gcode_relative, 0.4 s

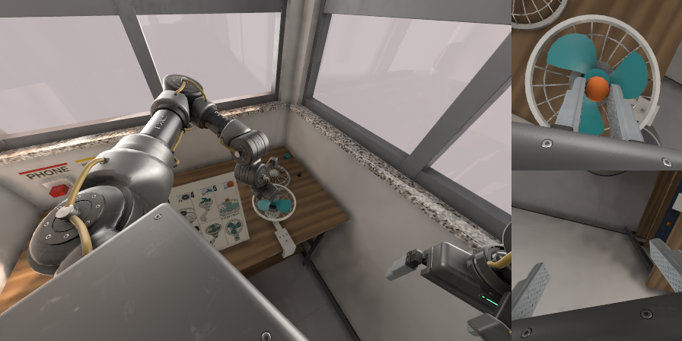R 355 -152 336, 0 0 -100, 0 100 0, 110. L 466 262 179, 47 -10 -88, -21 -98 0, 25. Base. Head 40 45. Camera 112 52 711, 55 45 -70, 64 -77 0

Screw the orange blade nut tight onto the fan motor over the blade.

T2 G91 G1 X5.2 Y-1.5 Z-8.6 A0.0 B0.0 C0.0 S0.3
